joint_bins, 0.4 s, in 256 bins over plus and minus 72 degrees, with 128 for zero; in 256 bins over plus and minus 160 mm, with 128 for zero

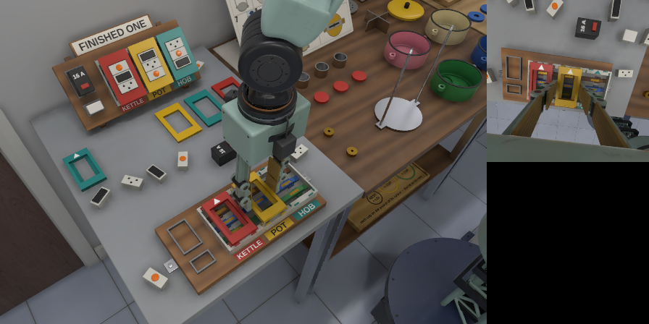R joints 42 41 119 0 21 -131, 528 -443 76, 0 0 -100, -100 0 0, 58. Torso joints 146. Base. Camera 829 -112 747, -38 -48 -79, -80 61 1

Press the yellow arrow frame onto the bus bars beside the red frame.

128 129 128 128 127 128 71 128 128 128 128
